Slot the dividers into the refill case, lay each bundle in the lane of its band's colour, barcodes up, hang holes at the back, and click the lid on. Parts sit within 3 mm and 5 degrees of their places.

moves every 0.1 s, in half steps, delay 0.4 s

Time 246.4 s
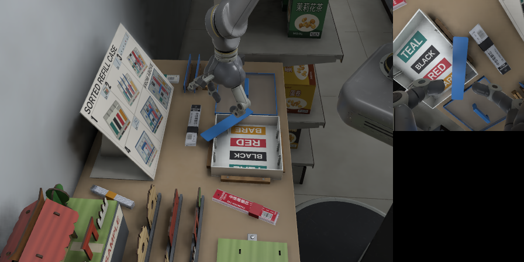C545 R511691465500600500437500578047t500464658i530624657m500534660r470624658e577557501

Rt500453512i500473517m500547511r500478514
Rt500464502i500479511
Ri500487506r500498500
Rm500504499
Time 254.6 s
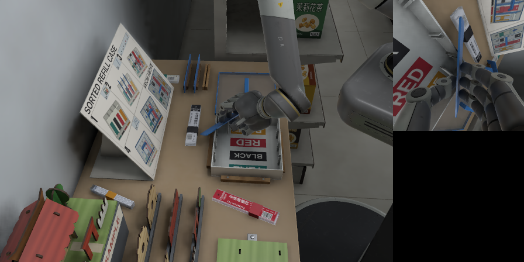C545 R517706468455570555456429555001t500487677i530511679m500511679r470511679e542570476

R496466502474498481500
R496476502476498482500r500492497
R499486502483500486500
R497492501490500493500
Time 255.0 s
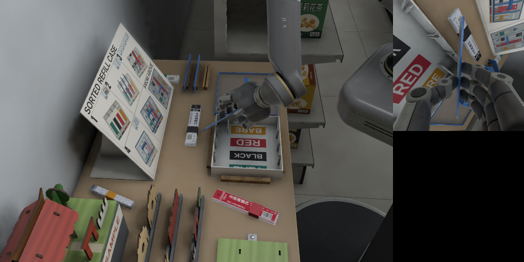C545 R517699468462578549451438561000t500489675i530510678m500510678r470510678e553558480

R497498501495500497500
R500500500
hold
hold
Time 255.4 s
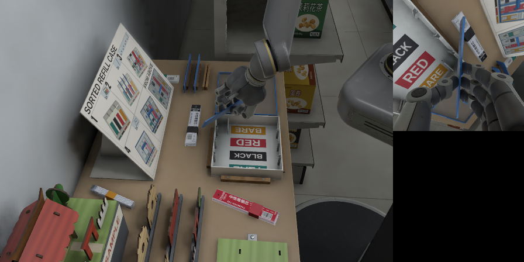C545 R517694468472589536444455569000t500489675i530511678m500510678r470510678e566546481

R504500491496506500500
R507500478488514500500e505500503
R514500457479528499500e503498502
R523504439472542499500e499498497
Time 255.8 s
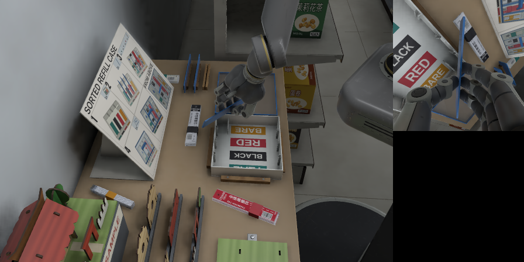C545 R517694468473590534443457570000t500489675i530511678m500510678r470510678e568545482

R526508424471550498500e489502491
R527512418472554492500e479508489
R527514422478552490500e471514486
R524516430483548489500
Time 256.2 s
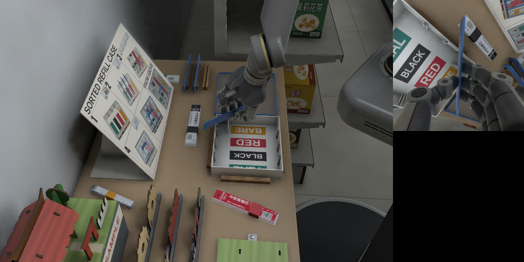C545 R520694461479594527455466583000t500489675i530511678m500510678r470510678e568545482

R520516444488538490500
R513514458492528490500
R510510473494518494500
R506504487498510496500
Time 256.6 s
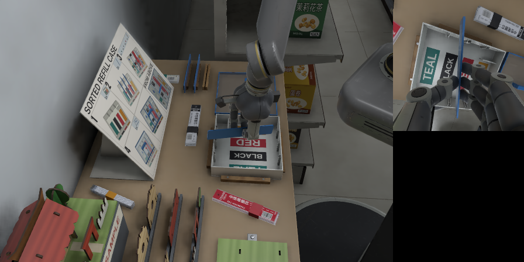C545 R526697444492598515490484598000t500489675i530511678m500510678r470510678e564546479

R503502495498504499500
hold
R500500500
hold
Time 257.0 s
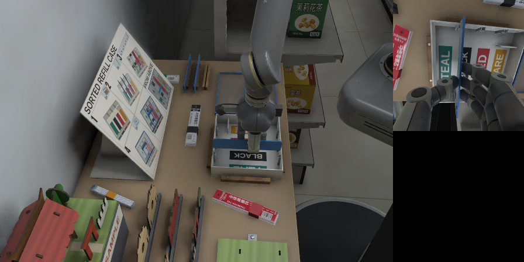C545 R529699435500599511509489599000t500489675i530511678m500510678r470510678e558549476

hold
R500506500t500512495i500492497m500492497
R498516499
R498522499501500498500
R498526499
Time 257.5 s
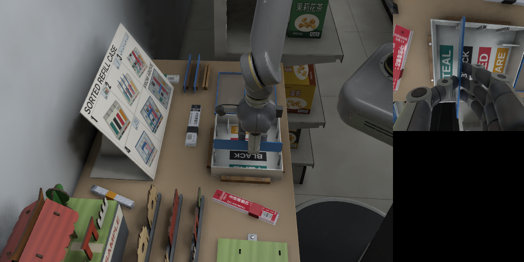C545 R529699435500599510510490599000t500489675i530511678m500510678r470510678e558550476

R500532500
R501540498e474534507
R500540500
R500534500
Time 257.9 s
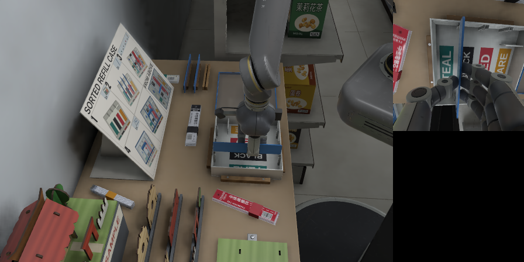C545 R529702435501599511510489599000t500489675i530510678m500510678r470510678e555552476

R500522500
R500510500
hold
hold
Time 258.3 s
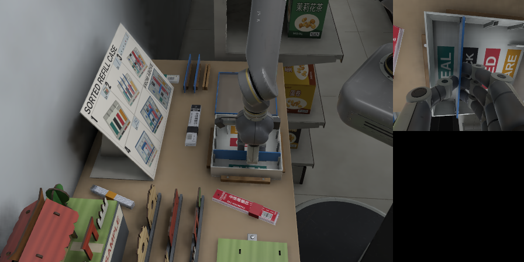C545 R529711435501599511510489599000t500489675i530510678m500510678r470510678e550559477

Rt500506497i500496498m500496498r500496498
R502502501t500499500i500499500m500499500r500499500
Rt500498500i500502500m500502500r500502500
Rt500497500i500503500m500503500r500503500
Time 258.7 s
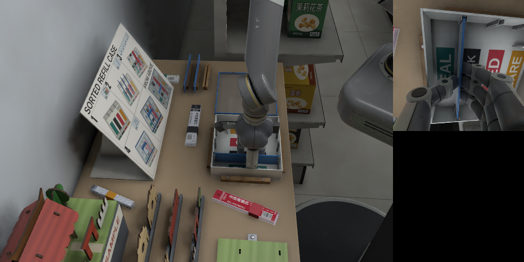C545 R529713435501599511510489599000t500489675i530510678m500510678r470510678e548561477

Rt500497500i500504500m500504500r500504500
Rt500495500i500505500m500505500r500505500
Ri500503500m500503500
Rm500502500
Rt500498500
hold
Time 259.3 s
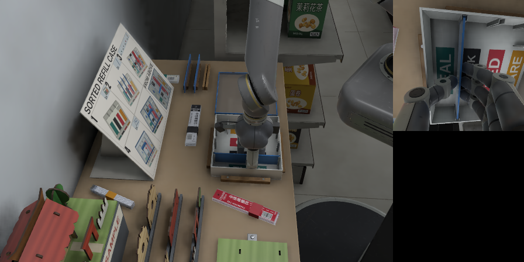C545 R529714435501599511510489599005t500486676i530514678m500514678r470514678e548562477

hold
R500498500
R500494500
R500488500
R500474504499502502500
R497454512499506502500
R490444534500514507500
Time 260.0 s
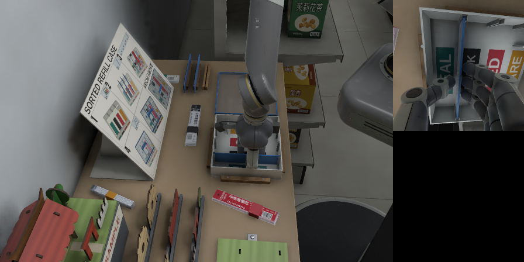C545 R529714435501599511510489599011t500482676i530516678m500516678r470517678e548561477

R479448562499526513500e567448522
R470458588498536522500e575454532
R466466604496544528500e575460527
R469474604495544533500e566468523
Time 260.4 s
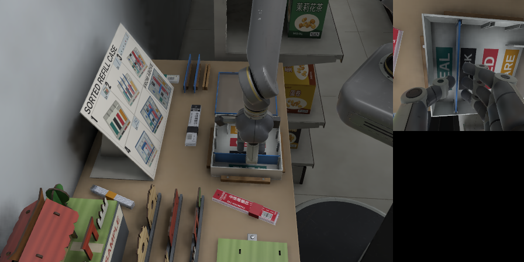C545 R528708436500599511512489599011t500482676i530516678m500516678r470517678e552556477

R474480592499538535500e556484531
R473486585499534535500e556506550
R470488590498538537500e561526571
R468488598498542537500e566540583
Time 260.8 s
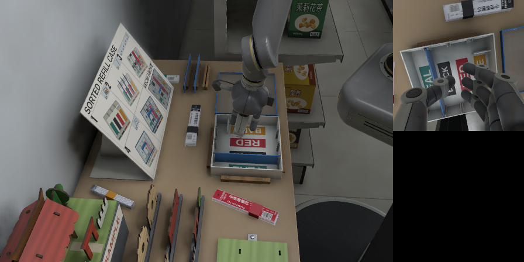C545 R522698454487599511538495592011t500482676i530516678m500516678r470517678e568545482

R463488605498544529500e554538568
R460492610494544520500e533526541
R456494612490546508500e506512513
R455496614488548500500e480502494
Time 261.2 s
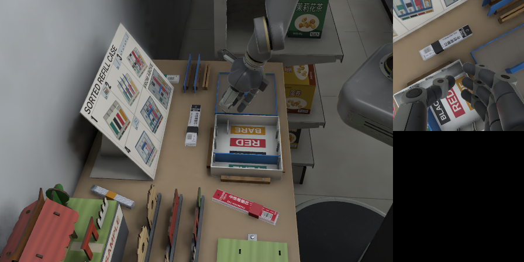C545 R515694474466593515562510577011t500482676i530516678m500516678r470517678e581545492

R458500606492546495500e464504486
R461502597493544493500e463516495
R464504593491542492500e473534516
R464506593493540493500e475548527
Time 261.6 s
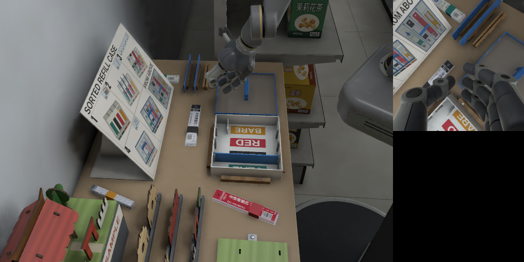C545 R507692498460589524583523551011t500482676i530516678m500516678r470517678e588550501

R469512585494536494500e475548524
R474512566498530496500e475542517
R482510546499522497500
R490506527500514500500
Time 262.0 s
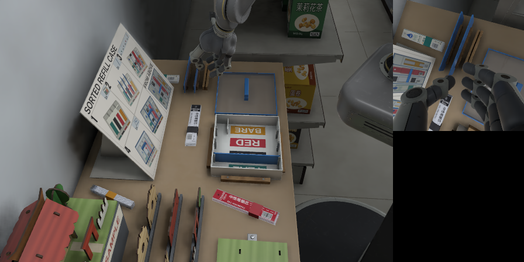C545 R498693520474592529596522519011t500481676i530516678m500516678r470517678e581554501

R495502516
R498500506502502501500
hold
hold
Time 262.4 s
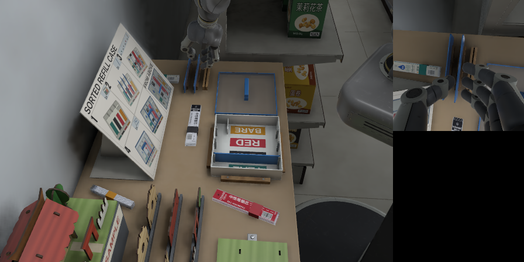C545 R493695536484594530598518496011t500481676i530516678m500516678r470517678e576564506

hold
R498508503496500495500
R494518506490502489500
R492534509486502481500
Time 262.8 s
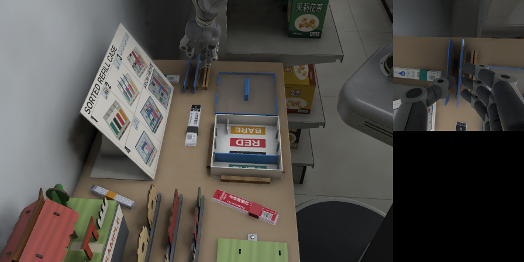C545 R492696538485594531598519493011t500481676i530516678m500516678r470517678e576565506

R491544511482502476500
R491546506483502482500
R496540502490502489500
R501534503
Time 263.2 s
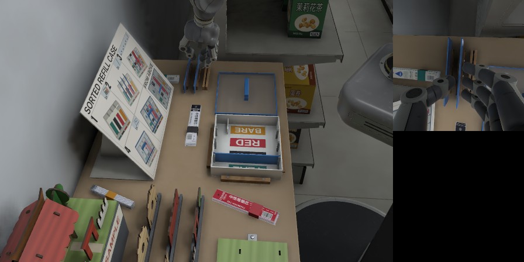C545 R491697538488595528599514492011t500481676i530516678m500516678r470517678e575568508

R500530500500500500500
R500522500
R500510500
R500504500
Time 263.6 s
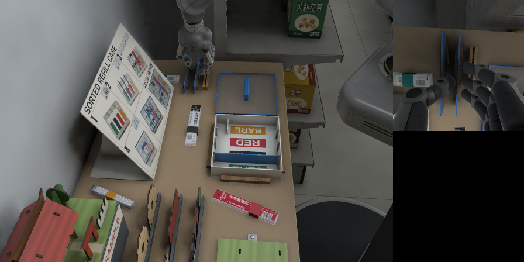C545 R490707539502599517599500489011t500481676i530516678m500516678r470517678e568583511

hold
hold
hold
Rt500504500i500496500m500496500r500495500
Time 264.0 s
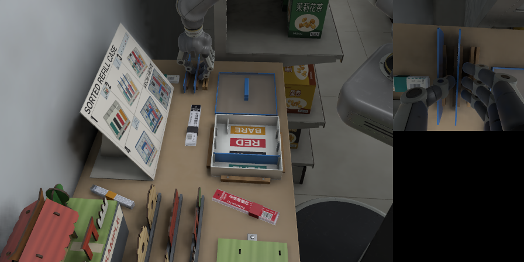C545 R490712540502599517599500489011t500481676i530516678m500516678r470517678e567586511

Ri500495500m500495500r500494500
Rt500505500i500495500m500495500
Rt500505500i500495500m500495500r500494500
Rt500505500i500495500m500495500r500495500
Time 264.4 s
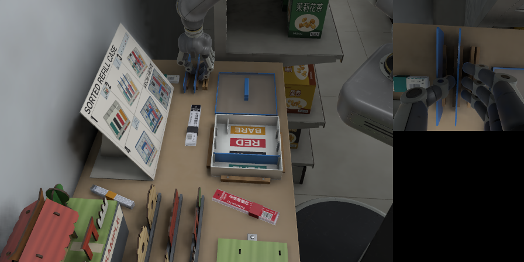C545 R490712540502599517599500489011t500482676i530516678m500516678r470517678e567586512

Rt500501500i500499500m500499500r500499500
Rt500505497i500498498m500498498r500497498
Rt500510495i500495497m500496497r500495497
R500498500t500514493i500493497m500494497r500493496
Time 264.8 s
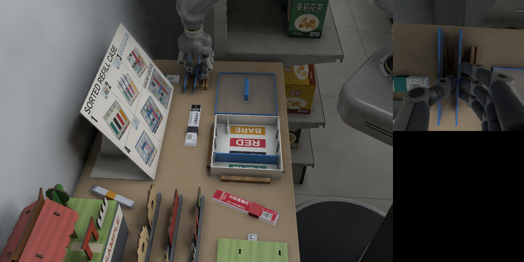C545 R490712540502599517599500489002t500486676i530511678m500511678r470511678e567586512

R500490500
R501476498m500494498r500493497
R502456494502498501500t500512495i500493497
R506442487502492504500
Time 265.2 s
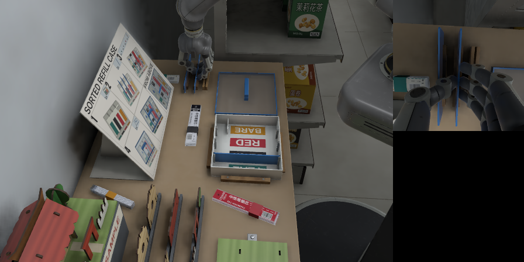C545 R490712540502599517599500489000t500487675i530510678m500510677r470509678e567586512

R516442465505480510500
R528452442506470516500
R534464429510466518500e556422486
R533476426512464518500e543428478
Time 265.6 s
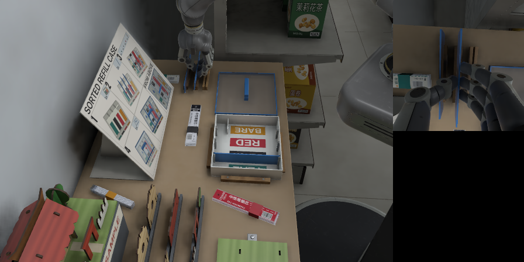C545 R490707539501598518599500490000t500488675i530510678m500510677r470509677e569582511

R532484425512462518500e525428461
R532488428512464515500
R533492431511466512500e521462478
R532496435511468509500e538490511
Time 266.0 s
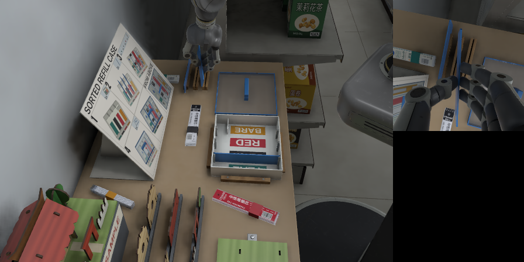C545 R495696528487597522599511510000t500488675i530510678m500510677r470509678e579565508

R532496432511468509500e551510531
R538494412513458506500e542508523
R543494392516450498500e519494500
R542496387513448487500e485472469
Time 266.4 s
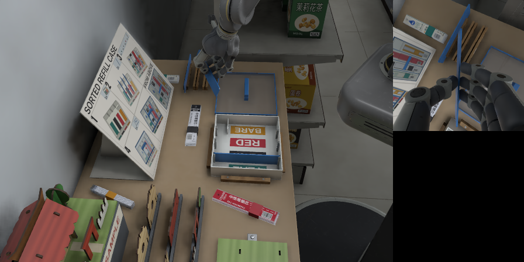C545 R502693512469592526590520538000t500488675i530510678m500510677r470509678e584552501

R540502390507448474500e459456442
R537506402503454466500
R532508414499460464500
R530510412500460467500
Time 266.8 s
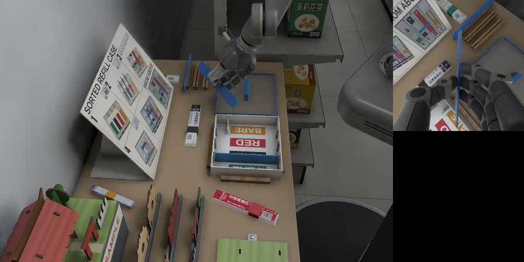C545 R510692493459588523574517566000t500488675i530510678m500510677r470509678e592552505

R534514407502456471500e449496457
R532518414504458479500e451504466
R527520429506466487500e451508469
R519516448504476493500e464510479
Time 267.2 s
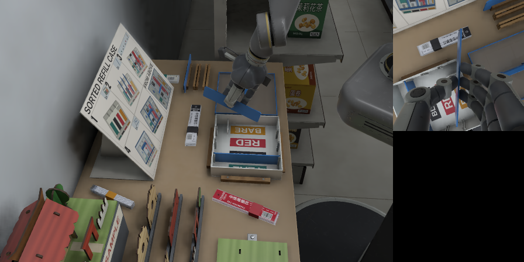C545 R519693471472595514548501588000t500488675i530510678m500510677r470509678e581543490

R512510470502486497500
R509506487501494498500
R503502495500498500500
hold
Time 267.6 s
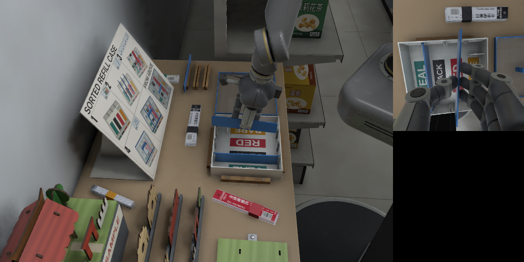C545 R526697453484598511519492598000t500488675i530510678m500510677r470509678e571543481

hold
R500502500
R500506500
R498512499503498499500
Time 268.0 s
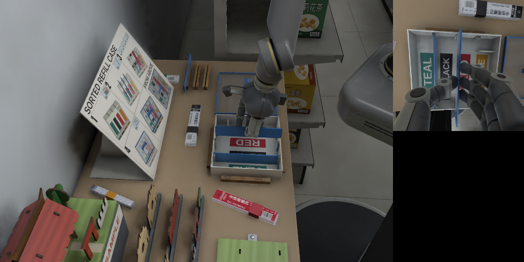C545 R528698449484598512512490599000t500488675i530510678m500510677r470509678e567544480

R498516499
R498520499
R500524500
R500528500502500501500
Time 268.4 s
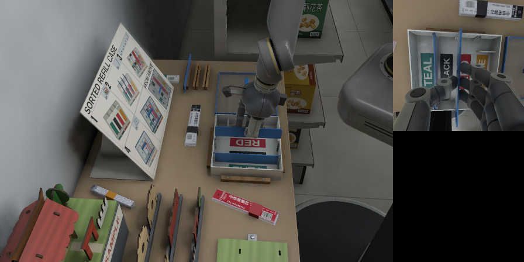C545 R528699448484598512512490599000t500488675i530510678m500510677r470509678e567545480

R500534500
R500536500
R500532500e481538521
R500522500
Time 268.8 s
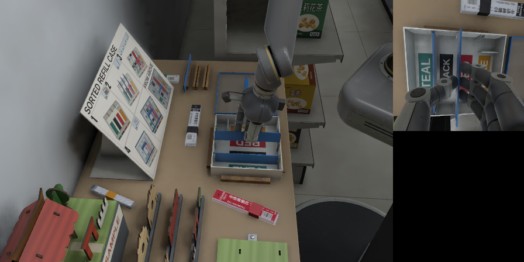C545 R528703448484598513511489599000t500488675i530510678m500510677r470509677e563549481

R500512500
R501506498
hold
hold
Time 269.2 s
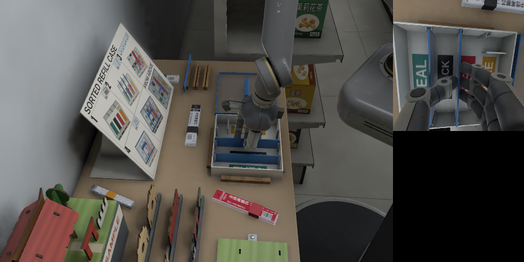C545 R528711448484598513511488599000t500488675i530510678m500510677r470509678e557557485

Rt500506498i500496499m500497499r500497499
Rt500501500i500499500m500499500r500499500
Rt500498500i500502500m500502500r500502500
Rt500497500i500503500m500503500r500503500
Rt500496500i500504500m500504500r500504500
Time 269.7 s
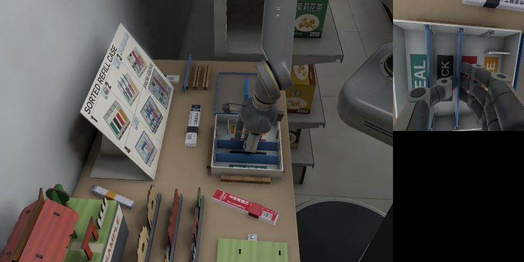C545 R528712448484598513511488599000t500488675i530510678m500510678r470510678e556559486

hold
Rt500497500i500503500m500503500r500504500
hold
Rt500498500i500502500m500502500
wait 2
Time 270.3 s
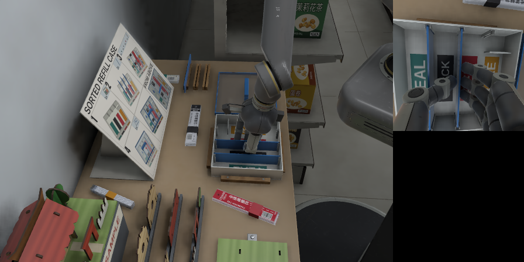C545 R528713448484598513511488599006t500484675i530514678m500514678r470513678e556560486

R500498500
R500494500
R500486500
R498472506499502502500
R494456517497508501500
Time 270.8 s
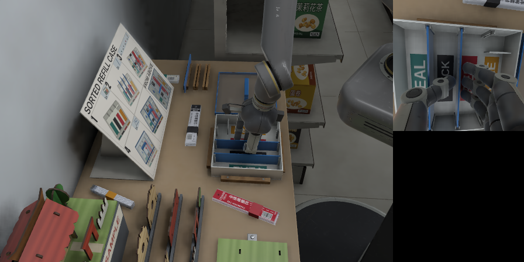C545 R528712448484598513511488599011t500482675i530516678m500516678r470516678e556559486

R483448541497520505500
R468450568494532513500e565454511
R459458590491542521500e569472530
R454466601493548529500e568492546
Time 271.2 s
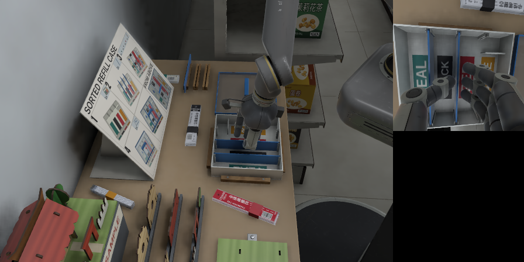C545 R527708449483598513513489599011t500482675i530516678m500516678r470516678e559556485

R452474604494548534500e567512562
R452480604495548537500e567530574
R452484607493548536500e560540572
R448486609490550530500e547536556
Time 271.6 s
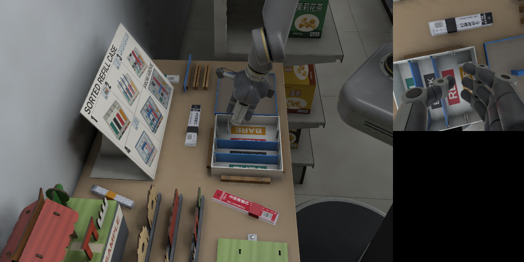C545 R520698465476596514539497592011t500482675i530516678m500516678r470516678e572545486

R446490610488550518500e523528534
R444494609486552510500e497518512
R446496606486550503500e475512498
R449500598488546497500e459512493
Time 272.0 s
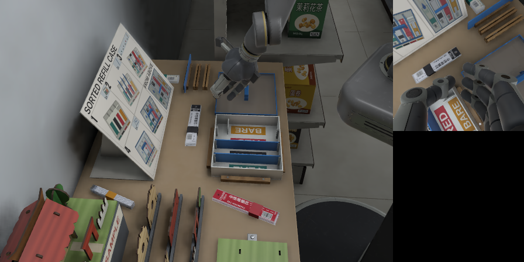C545 R509693489459589521569515571011t500482675i530516678m500516678r470516678e585550500

R450502592489546495500e462530507
R451506590490546493500e465546518
R456510586491544492500e462554518
R463512572493536493500
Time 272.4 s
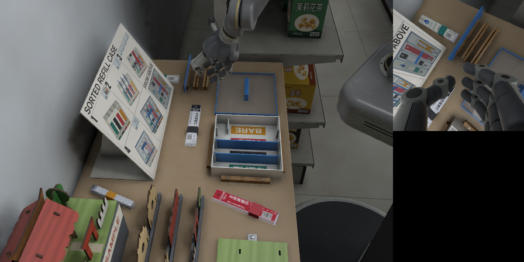C545 R497692513463589527589525538011t500482675i530516678m500516678r470516678e586554504

R472512554496528495500
R483508534499518497500
R490504520501510498500
hold
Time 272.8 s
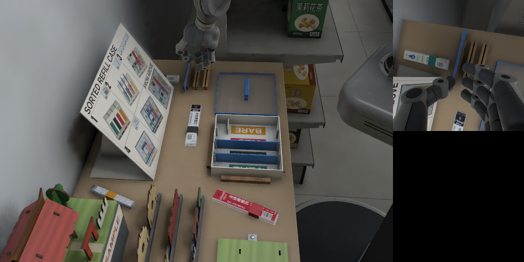C545 R487694532478593530598521505011t500482675i530516678m500516678r470516678e578563506

hold
hold
R497508505498502496500
R493518507492502490500
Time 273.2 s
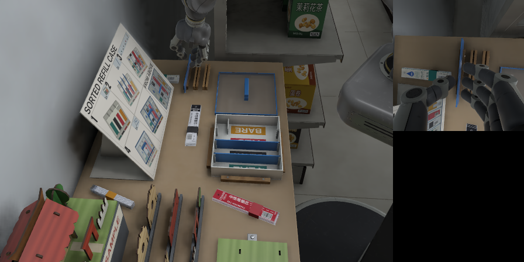C545 R483696538484594530598519493011t500482675i530516678m500516678r470516678e572570508

R489532510486502481500
R488542511482502476500
R488546507483502482500
R495542504490502489500
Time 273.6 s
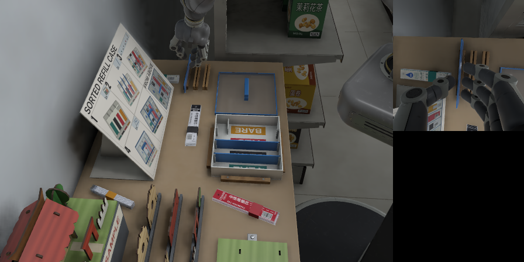C545 R483697539486595530598517492011t500482675i530516678m500516678r470516678e571571508

R499534502
R500528500
R500520500
R500512500
